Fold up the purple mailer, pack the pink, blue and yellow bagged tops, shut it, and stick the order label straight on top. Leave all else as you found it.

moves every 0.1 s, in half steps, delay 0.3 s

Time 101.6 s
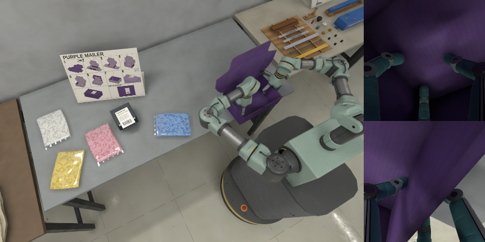C564 R638787444495600497587506549016t500463645i506502645m496502647e710734445 L588789413500600500587500550073t500544647i538477646m462477647e533736370

R495496496i469485475
Rt500520493i468485475 Lt500500501
Ri468485474 Lt500500501
Ri467485474
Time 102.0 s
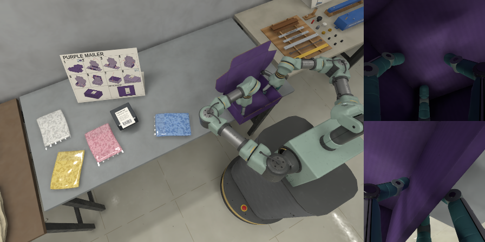C564 R638787444494600497587507549013t500467645i506500646m496500647e711734445 L588789413499600500587501550073t500544646i538477647m462477647e533736370

Rt500517493i467484473 Lm500502501
Rt500517493 Li503500501
Ri467484473
Ri466484472
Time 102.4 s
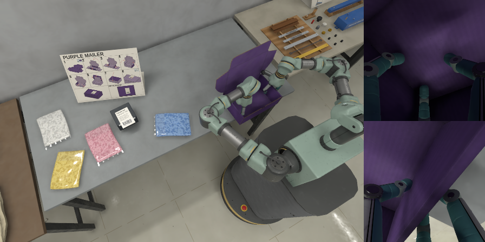C564 R638787444494600497587506549010t500471644i505499646m496500648e711734445 L588789413499600500587501550073t500544647i538477647m462477647e533736370

Rm534484470
Rt500515493 Li503501501
hold
Lt500501500
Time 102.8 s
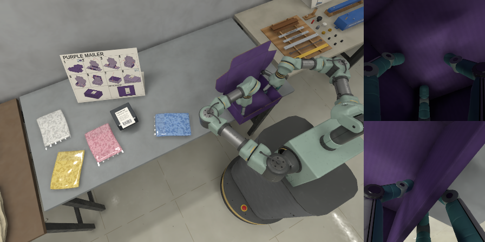C564 R638787444494600497587506549009t500473644i505499647m495499648e711734445 L588789413499600500587501549073t500544647i538477647m462477647e533736370

hold
Rt500514494 L498518497
R492500493 L498488497
R492504493 L499448498
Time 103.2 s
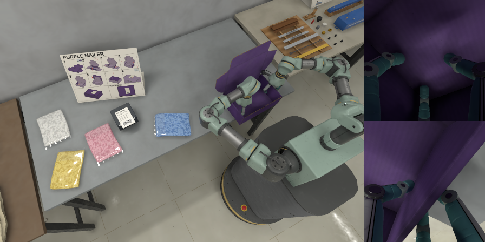C564 R638787445494600497587506549008t500474644i505499647m495499648e711734445 L588789413499600500587501550073t500544647i538478647m462478647e533736370

R492508493t500514494m534486471 L510404497507500490500i503501500m500502500e494462499
R499510496500500500500i467488473 L529378495515500476500i499500499m500500499e490466493
R502514496 L557384492526500455500t500499500i497500499m500499499e481514479
R500518497 L579400495536500435500
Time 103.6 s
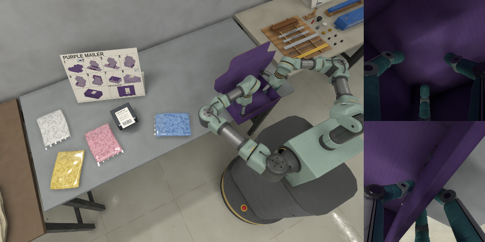C564 R637787444494600497587507550010t500475644i504495646m495495647e711734445 L588781414501600501587499550074t500545647i541478648m462479648e533731370

R499518496 L599422498545502421500
L613440500548502414500
L625466503549500413500
L638488506548500411500e583712460
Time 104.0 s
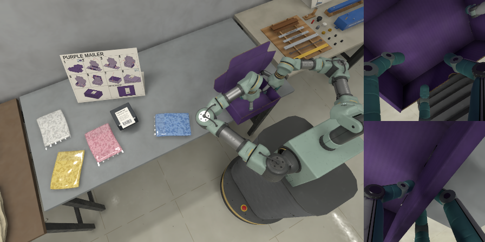C564 R637788444494600497587507549010t500475644i504495646m495495647e711734444 L602762413535592520580460545072t500544647i539478647m462478647e530739366

L641502511546500415500e617718452
L638510516542500423500e639702442
L614514521530500444500e628646453
L588522526517498470500
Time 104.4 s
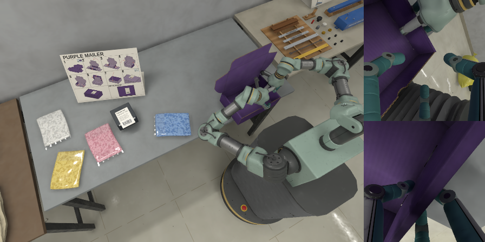C564 R637788444493600497587507549010t500475644i504495646m494495647e711735444 L627758415574552542546415525072t500544647i538478647m462478647e541773360

L563524530
L549526528
L530526520
R499498498500500500500 L499498498
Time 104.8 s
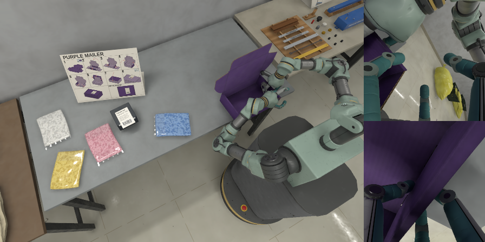C564 R637788444493600497587507549010t500475644i504495646m494495647e711735444 L645760420584526548523404513072t500544647i538478647m462478647e561793355

L500498500
hold
hold
hold
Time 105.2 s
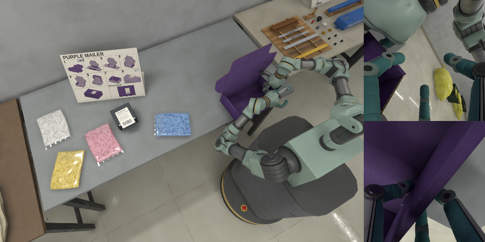C564 R637788444493600497587508549010t500475644i504495646m494495647e711734444 L645761421584526548523403513072t500544647i538478647m462478647e561793355

R499504498 L507500502500490500500
R499510498 L513502510500478500500
R499514496 L518504511502472499500
R500518493 L517506512502474499500
R501518494 L509510508
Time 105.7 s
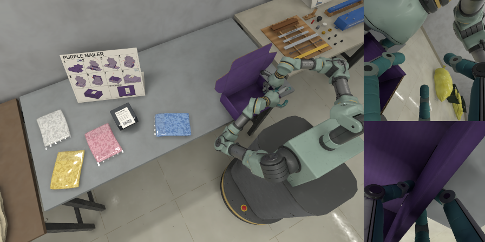C564 R637788445493600497587507549010t500475644i504495646m495495647e711734444 L645761421582526551522404514072t500544647i538478647m462478647e563794355

L502516503500492500500
L499520498
L499520498
L499522498i500498500
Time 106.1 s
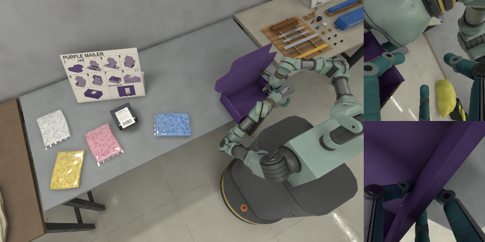C564 R637788445492600497587508549010t500475643i504495646m495495647e711735444 L648763424575526561520403516072t500544647i538478647m462478647e568797353

L500524500
L500526500i502493501
L502528499i502488502
L502524499i503483502
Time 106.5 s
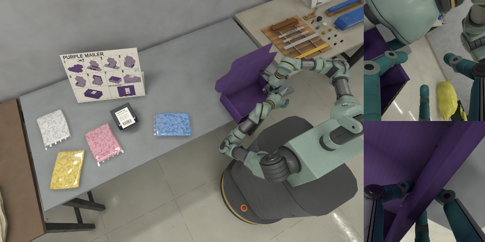C564 R637788445492600497587508549010t500475643i504495646m495495647e711735444 L648765424574525562520403515069t500544647i538486646m462478647e568799351

Li503479502
Li504475502
Li505473502
Li505471502
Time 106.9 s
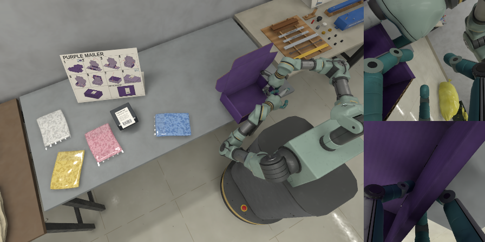C564 R637788445492600498587508549010t500475643i504495646m495495647e711735444 L648768424574525563521403514068t500544647i537494645m462478647e568800349

Li506469502
Li507467501
Li507466501
Li508464500
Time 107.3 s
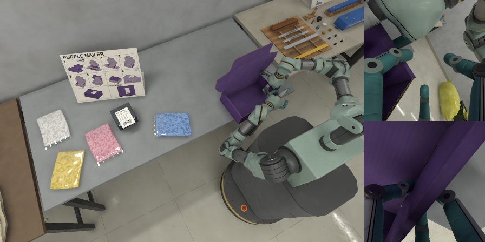C564 R637788445492600498587508549010t500475643i504495646m495495647e711735444 L648767424574524563521403513068t500544647i537492645m462478647e568800349

Li508463500
Rt500512495i472488478m529488477 L501518502i509462499
R499510496t500505498i487495492m514495492 L494496499i509461498
R499506496t500499500i501500500m499500500 L485468496i509460497
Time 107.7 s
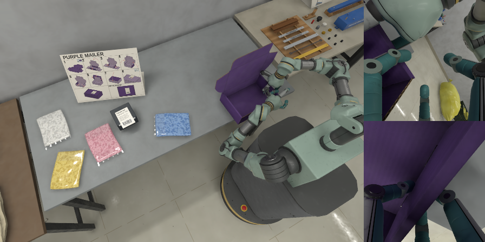C564 R637788445492600498587508549010t500475643i504495646m495495647e711735444 L648767423573524563521403512069t500544647i538489646m462478647e568800349

R499502496t500499500i501501500m499501500 L452454489i509462497
R499496496t500498500i502502499m498502499 L413454478i509469496
R502488496t500499499i503502499m498502499 L377460467i509475495
R501480494t500490501i513511500m489510499 L363466461497500500500i503492498e396470446
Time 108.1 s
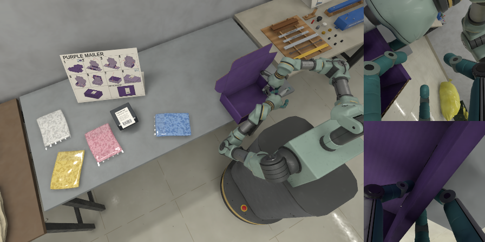C564 R637789445493600497587508549013t500472644i505495647m493496648e711735444 L647763423574525562521403514074t500544647i538473647m462478647e565796353

R499452496t500476502i525519499m477519499 L360468458493502508500i494519503e389452449
R500420497t500471502i534525499m473522500 L362468457487504520500i492525503
R499394498t500482501i524517500m478517500 L366464456477506535500i493521502
R499386496t500496501i512509501 L368462452467508550500i497512500
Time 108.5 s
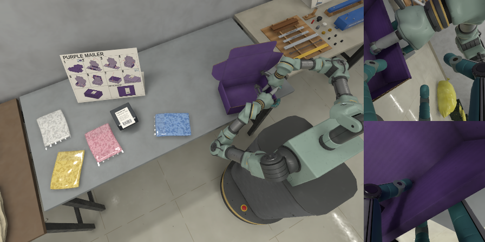C564 R637787444493600497587507549025t500465645i512502646m487501647e711733445 L625757418574526562520404516088t500544647i544449644m462478647e547791345

R491400469500508497500t500504501 L370460451460510560500i500507500
R482420433500520497500t500506500m498502500 L370460448458510564500
R469450393501530494500t500506500 L370460448456510564500
R461472369501538494500t500507500m500501500 L370460448457510563500i500501500e452324486
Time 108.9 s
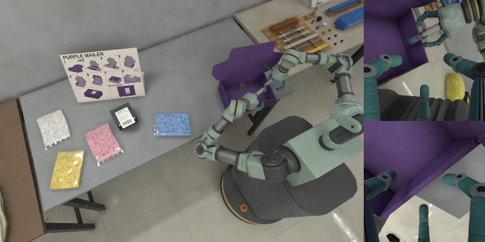C564 R637769444493600497587507549080t500443647i539522646m462521647e709721445 L601752410567552553543414529073t500544647i538475646m462478647e523765343

R457488357501542494500t500507500e386516506 L371460450457512563500e470336487
R456494355501544494500 L374462450458512564500
R457496354501544494500t500503500 L374464450457510565500
R458498356499544496500 L378464452458510564500
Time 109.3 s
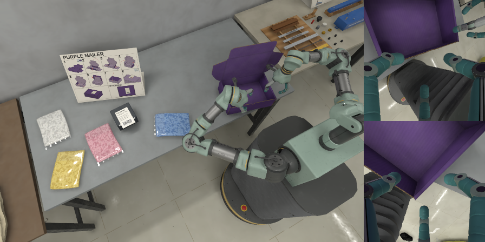C564 R631760425496600499595504532076t500451647i539522647m462522647e695719447 L576746401542585531573448544073t500544647i539477646m462478647e512732340

R467526387499536496500 L411470462471506547500
R476566428498524497500 L454482479484504525500
R487596472499512498500e478584491
R491604502e505586494
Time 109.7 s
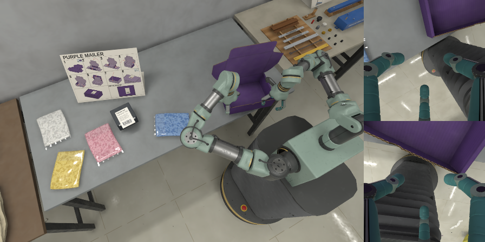C564 R623760400499600501600501505073t500455647i539522647m462522647e670723444 L552741391507600504588492547073t500544647i539477646m462478647e512707335

R489578526e523558500
R481542542 L504498499501500502500
R474510552
R473496553 L503498498
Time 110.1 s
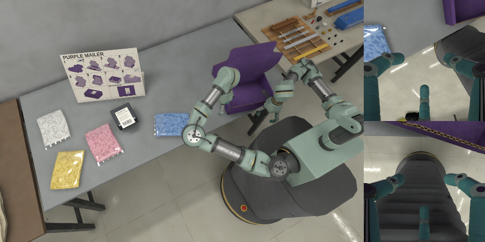C564 R620777395501600500600499498073t500456647i539522647m462522647e667737442 L549739390501600500589499546073t500544647i539477646m462478647e512704335

R485468529
R503434498
R521398484501498502500
R530380497500494500500e511418504
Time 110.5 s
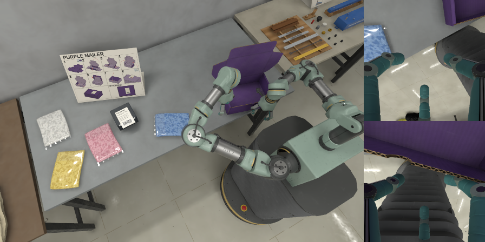C564 R615780403501600500600499498073t500456647i538522647m462522647e670735443 L549739390500600500589500546073t500544647i539477646m462478647e512704335

R551390534500484500500e557422512
R573412573499474498500
R592436598500466500500
R598442609500464500500
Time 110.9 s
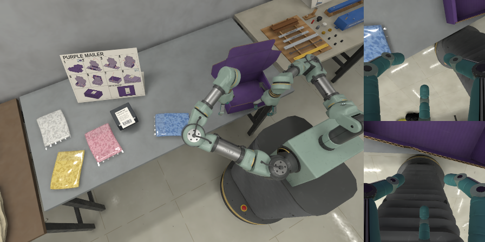C564 R618762403500600500600500500073t500456647i538522647m462522647e673721444 L549739390500600500589500546073t500544647i539477646m462478647e512704335

R599446608500462500500
R597446607500462500500
R595446606500462500500
R593446605502462499500
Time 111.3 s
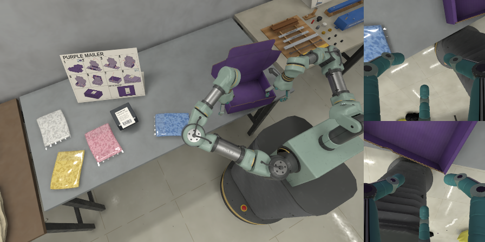C564 R634750420500600500598500520073t500456647i538522647m462522647e699710445 L549739390500600500589500546073t500544647i539477646m462478647e512705335

R569460578502472499500
R537478539
hold
hold
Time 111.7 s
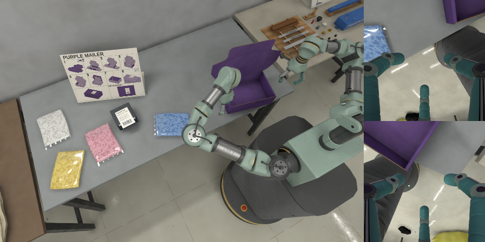C564 R651741440500600500591500542073t500456647i538522647m462522647e719701440 L549739390500600500589500546073t500544647i539477646m462478647e512705335

hold
hold
hold
L502496496
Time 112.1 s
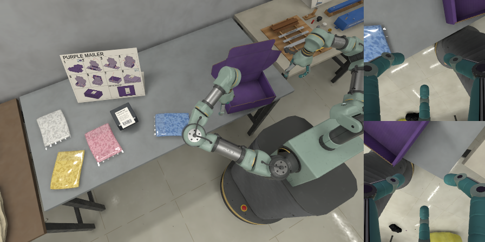C564 R653739443500600500589500545073t500456647i538522647m462522647e721700439 L549739390500600500589500546073t500544647i539477646m462478647e512705335

R502498499
L501496494
hold
hold
hold
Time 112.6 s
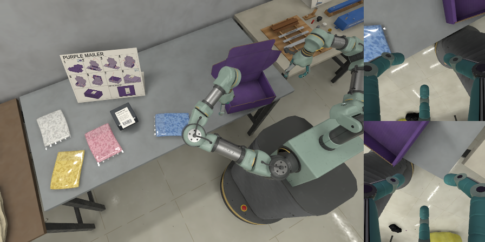C564 R653739443500600500589500545073t500456647i538522647m462522647e721700439 L549739390500600500589500546073t500544647i539477646m462478647e512704334

L455514497500510500500t500506500i505498500m495497500
L405532494500520500500t500515500i512493500m488493500
L368544492500526500500t500522500i519489500m481489500
L360546491500528500500t500522500i522487500m478487500
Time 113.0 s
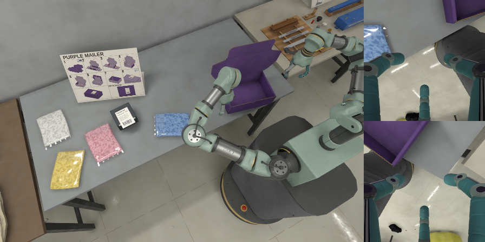C564 R653739443500600500589500545073t500456647i538522647m462522647e721700439 L548740389500600500590500544074t500545647i539477646m461478647e512705333

L361544492501528502500t500522500i522487500m478487500
L363544491501528502500t500514500m485491499
R503498498 L366544492501528502500
L366544492501530502500t500505500
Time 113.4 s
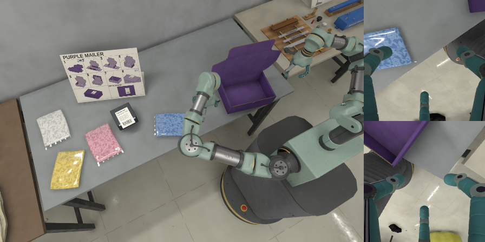C564 R653739443500600500589500545073t500456647i538522647m462522647e721700439 L523748388501600500596499529131t500572647i564463647m436463647e508708322

L364544493501530502500t500504499
L372542494500528503500t500502500
L412528494500518503500
Lt500499500
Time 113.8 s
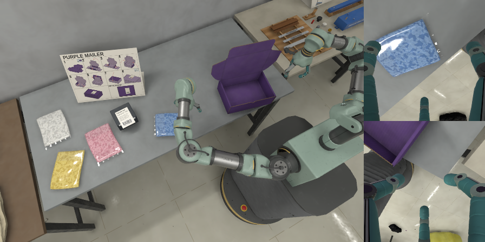C564 R653739443500600500589500545073t500456647i538522647m462522647e721700439 L498757387501600500599499511142t500582647i571459647m429459646e507710318

L494498499
hold
hold
hold
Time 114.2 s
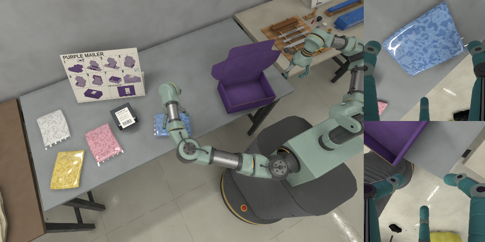C564 R653739443500600500589500545073t500456647i538522647m462522647e721700439 L486761386500600500600500503142t500582647i571459647m429459646e507711319

hold
L503496500
L504496502
hold
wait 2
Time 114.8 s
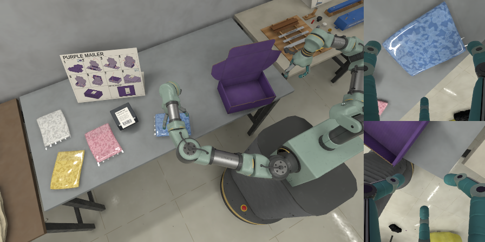C564 R653739443500600500589500545073t500456647i538522647m462522647e721700439 L487761387500600500600500503142t500582647i571459647m429459646e507711319

L502534499501500494500e498530507
L500570497501498492500
L500596497500498490500
L499592498501498494500
